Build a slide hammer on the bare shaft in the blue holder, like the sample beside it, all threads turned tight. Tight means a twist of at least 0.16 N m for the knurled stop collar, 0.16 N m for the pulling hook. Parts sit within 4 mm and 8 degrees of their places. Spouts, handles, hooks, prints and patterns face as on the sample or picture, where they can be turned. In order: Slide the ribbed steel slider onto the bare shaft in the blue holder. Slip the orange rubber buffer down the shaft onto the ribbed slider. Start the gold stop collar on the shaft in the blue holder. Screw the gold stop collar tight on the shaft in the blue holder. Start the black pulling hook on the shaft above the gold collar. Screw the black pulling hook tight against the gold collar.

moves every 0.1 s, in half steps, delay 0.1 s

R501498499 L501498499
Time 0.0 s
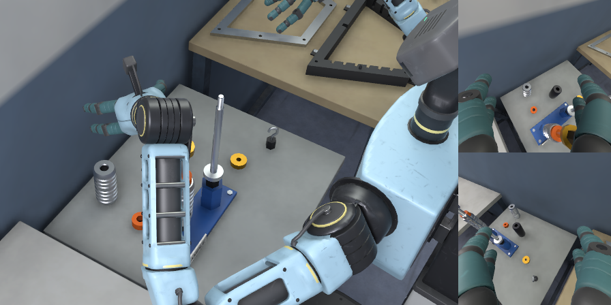C548 R542702541422558478486518597112t519434631i519566631m481566631r481434631e639724550 L475693449468560573589493545112t519566631i519434631m481434631r481566631e506711353

L503498500
L503500503 B500500502
L504500507500502500500 B501500505
L505500513500504500500 B501500507
R501500499 L505500518500504500500 B501500509
L508498521500506500500 B501499511
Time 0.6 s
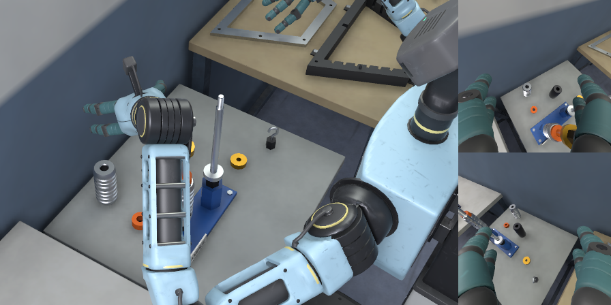C548 R541702540422559477485518597112t519434631i519566631m481566631r481434631e637724550 L475693449468561573589493546112t519566631i519434631m481434631r481566631e506711353

L509498525500506500500 B502499513
L511498529500508500500 B502500515
L511500535501508501500 B502500517
L511500535501510501500 B502499518
L513498539501510501500 B502499519
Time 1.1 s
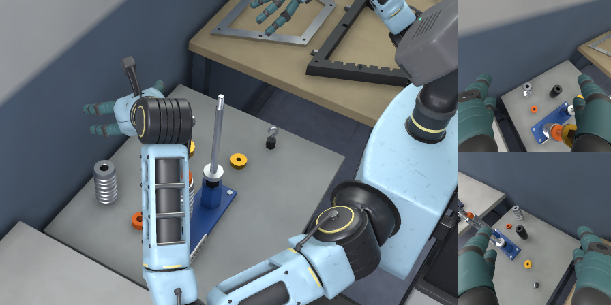C548 R534702537424559473480519596112t519434631i519566631m481566631r481434631e630724552 L475693448467561572588493546112t519566631i519434631m481434631r481566631e506712354

L514498543500510500500 B502500521
L516498545500510500500 B502500522
L514500546500512500500 B503499522
L516500548500512500500 B503499523
L516498550500512500500 B503499523
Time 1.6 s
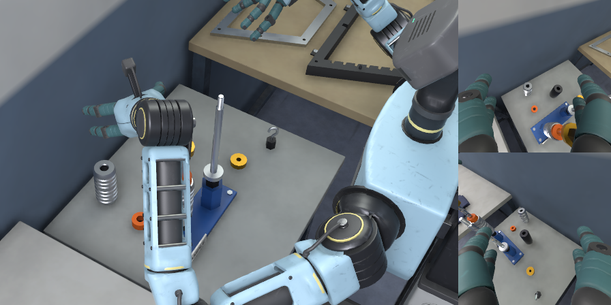C548 R525702531426559467472518594112t519434631i519566631m481566631r481434631e619724554 L475693448467561572588493546112t519566631i519434631m481434631r481566631e506713355

L517498549501512501500 B503499523
L516498548501512501500 B503499523
L516498548501512501500 B502500523
L514498546500512500500 B502500522
L514498543500512500500 B503499522
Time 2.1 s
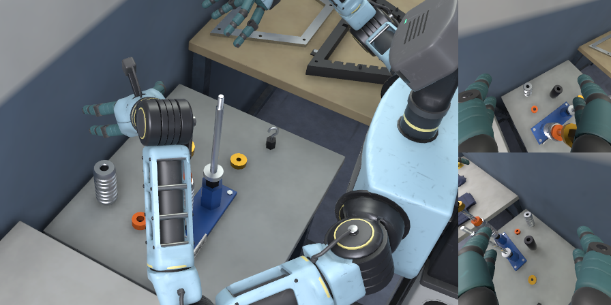C548 R515702524429559460464519591112t519434631i519566631m481566631r481434631e607724556 L475693448467561572588493546112t519566631i519434631m481434631r481566631e508713355

L514500543500510500500 B503499521
R501500501 L511500543501510499500 B502499519
L513500539503508500500 B502500518
L514498535501508501500 B502500517
L511498529501508501500 B502499515
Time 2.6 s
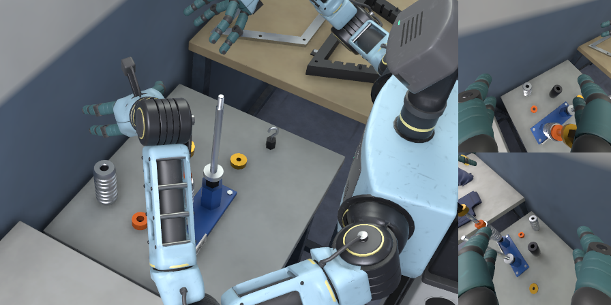C548 R507702518433559455457519588112t519434631i519566631m481566631r481434631e596724556 L475693448467561572588492546112t519566631i519434631m481434631r481566631e510713356

L508500527500508500500 B501499513
L509498525500506500500 B501500511
L509498520500504500500 B501500508
L505498513500504500500 B501500506
L505500510 B501500505
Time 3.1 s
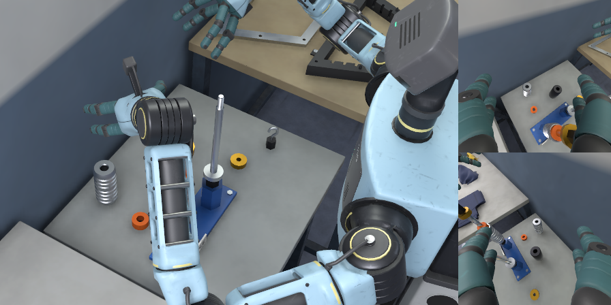C548 R502702513435559452453519586112t519434631i519566631m481566631r481434631e589724556 L475693448467561573588493546112t519566631i519434631m481434631r481566631e511713356

hold
hold
L503498500
hold
hold
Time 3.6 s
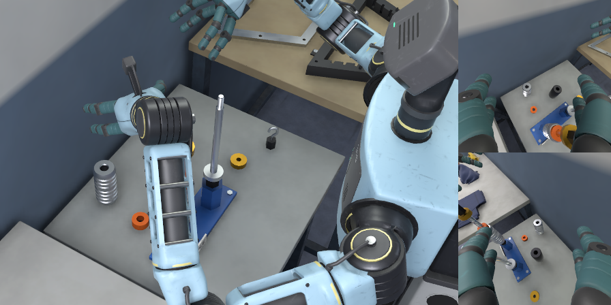C548 R501702512435559451452519586112t519434631i519566631m481566631r481434631e588724555 L475693449468561573589493546112t519566631i519434631m481434631r481566631e511713356

R500500497t500501500i500499500m500499500r500501500
R493510490503500497500t500512500i500488500m500488500r500512500
R482524484505500494500
R468544470510502493500t500511499i500489499m500489499r500511499
R453562459514502488500t500511499i500490499m500490499r500510499
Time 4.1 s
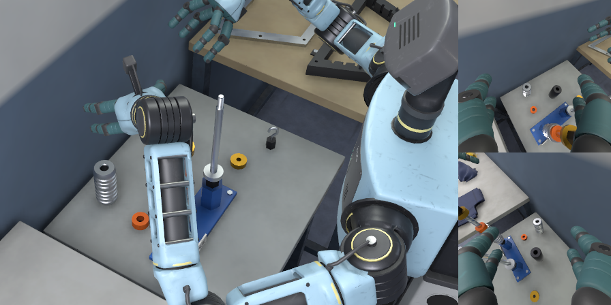C548 R499705511437561452453518586094t519445631i519556632m481556632r481444632e587724555 L475693449468561573589493546112t519566631i519434631m481434631r481566631e511712356

R440576450516502485500t500512500i500489500m500489500r500511500
R434584444518502484500t500512500i500488500m500488500r500512500
R433588443519504485500t500506500i500490500m500490500r500510500
R433590443521504484500t500504500i500495500m500495500r500505500
R433590443519504482500i500499500m500499500r500501500
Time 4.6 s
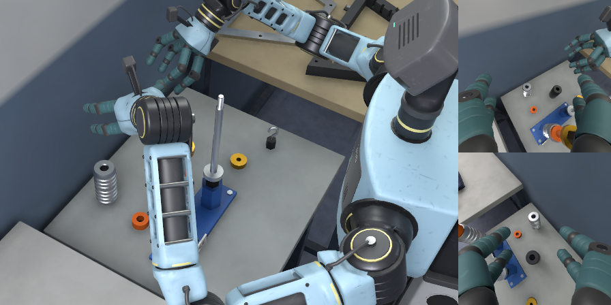C548 R486722500444573461456513589065t519460631i519541631m481541631r481459631e575726549 L475693449468561573589493546112t519566631i519434631m481434631r481566631e511712356

R433590443519504482500t500507500i500492500m500492500r500508500
R432590441519504482500t500501500i500499500m500499500r500501500
R432590441518506484500i500499500m500499500r500501500
R432590441518506484500e432506420
R433588443518506484500
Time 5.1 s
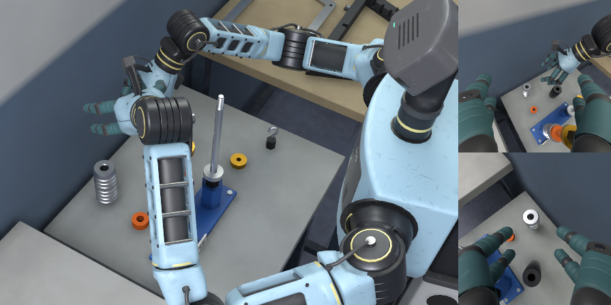C548 R471742488454585473460507591059t519463631i519537631m481537631r481463631e559727537 L475693449468561573589493546112t519566631i519434631m481434631r481566631e511712356

R436584446518506484500
R442578451515506484500
R455560460512504487500
R469542474510504493500
R484522485506502497500
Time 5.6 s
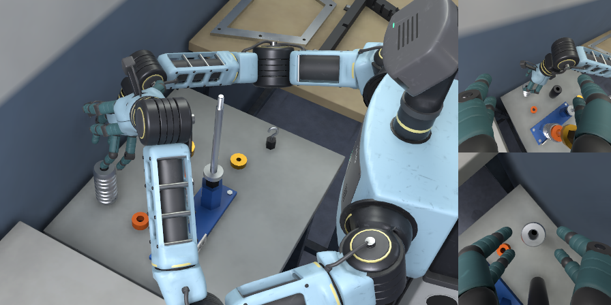C548 R458759478465592485463501593059t519462631i519538631m481538631r481462631e546725519 L475693449468561573589492546112t519566631i519434631m481434631r481566631e511712356

hold
hold
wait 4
R504498501
hold
hold
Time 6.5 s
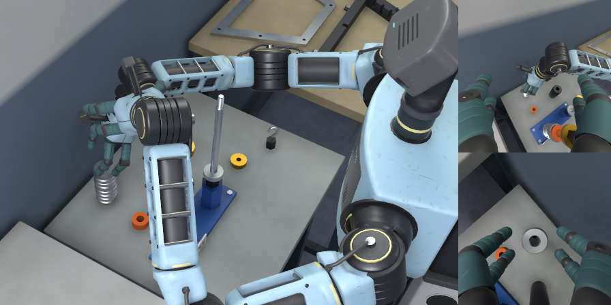C548 R456761477465593487464500593059t519462631i519538631m481538631r481462631e544724515 L475693449468561573589492546112t519566631i519434631m481434631r481566631e511712356

hold
R503516500i500499500m500499500r500501500
R501536501t500506499i500491499m500491499r500509499
R501552501t500503500i500497500m500497500r500503500
R501558501t500509499i500487498m500487498r500513498
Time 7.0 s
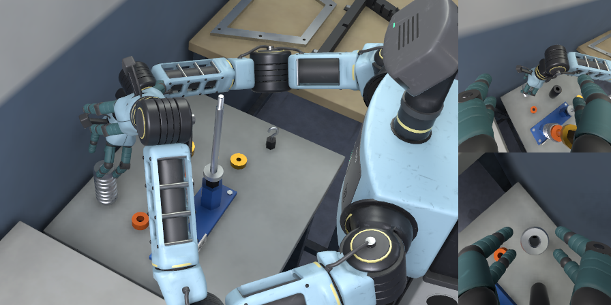C548 R456765477465593487464500593053t519465631i519534631m481534631r481466631e545725515 L475693449468561573589492546112t519566631i519434631m481434631r481566631e511712356

R503556500t500500501i500502500m500502500r500498500
R503546500
R503530500
hold
hold
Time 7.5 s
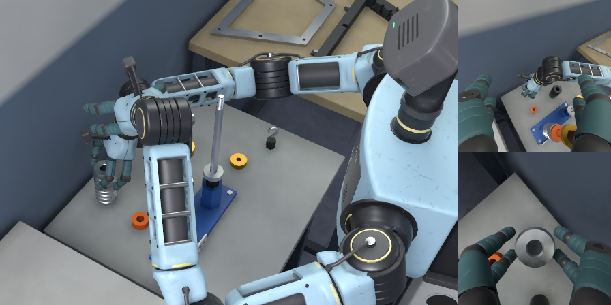C548 R456775477465593487464500593052t519466631i519534631m481534631r481466631e546729514 L475693449468561573589492546112t519566631i519434631m481434631r481566631e511712356

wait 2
Rt500505499i500495500m500495500r500505500
hold
Rt500505500i500495500m500495500r500505500
Rt500505500i500495500m500495500r500505500
Rt500504500i500495500m500495500r500505500
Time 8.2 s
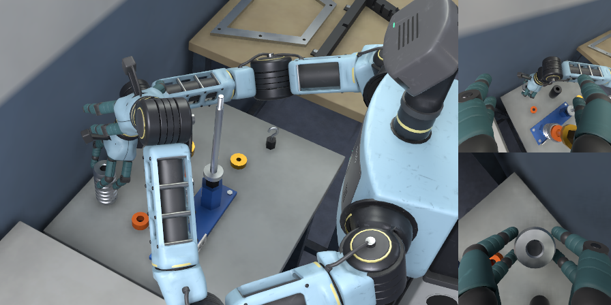C548 R456775477465593487464500593043t519471631i519530631m481530631r481470631e546729514 L475693449468561573589492546112t519566631i519434631m481434631r481566631e511712356

Rt500505500i500495500m500495500r500505500
Rt500500501i500495500m500495500r500505500
Rt500499500i500495500m500501500r500505500
Rt500501500i500499500m500499500r500501500
Rt500513496i500485495m500483495r500515495
Rt500523492i500469487m500467487r500531487
Rt500529487i500459477m500458478r500541477
R504488501r500539478
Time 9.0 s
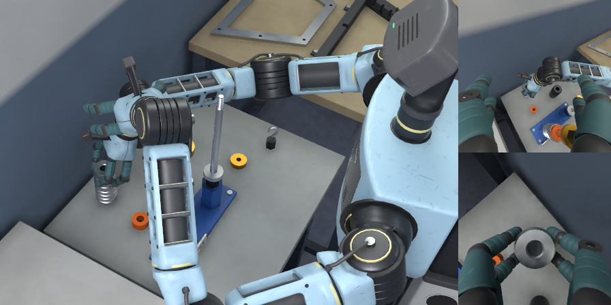C548 R456776477465593487464500593030t519476631i519522631m481525631r481477630e546729514 L475693449468561573589492546112t519566631i519434631m481434631r481566631e511712356

R504470501i500461478
R510448515499498501500t499525489m500459478
R522424537499496501500m500459477
R543414568499492501500e526494563
R558428593499488501500e542502578
